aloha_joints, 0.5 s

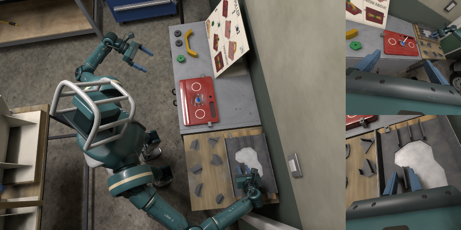R joints 56 60 -62 72 -64 68 -76, 533 -322 45, 19 65 -74, 96 -28 0, 28. L joints -36 46 71 139 -68 79 -8, 294 331 249, 62 -59 -52, -53 -80 28, 110. Torso joints 455. Base. Camera 285 -350 1269, 2 33 -94, 93 -36 -11
[-0.632, 0.797, 1.238, 2.420, -1.180, 1.383, -0.136, 1.00, 0.976, 1.039, -1.085, 1.261, -1.115, 1.179, -1.319, 0.25, 0.455, 0.000, 0.000, 0.000]

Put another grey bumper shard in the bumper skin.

[-0.632, 0.796, 1.239, 2.421, -1.180, 1.384, -0.136, 1.00, 0.941, 1.276, -1.053, 1.591, -1.095, 1.089, -1.126, 0.25, 0.455, 0.000, 0.000, 0.000]
